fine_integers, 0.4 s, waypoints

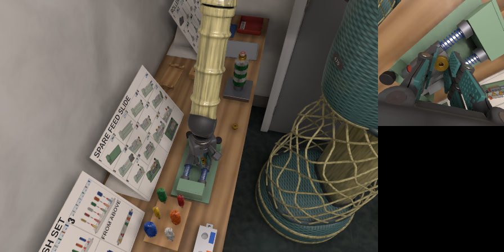R 635 118 99, 0 0 -100, 97 24 0, 22. Base. Camera 694 617 1021, -2 -58 -82, -99 11 -5
63510,11825,9905,19397,24708,14,2202,0,0,0

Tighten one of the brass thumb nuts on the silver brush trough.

63435,11843,9883,19358,24746,34,3318,-2,2,-2
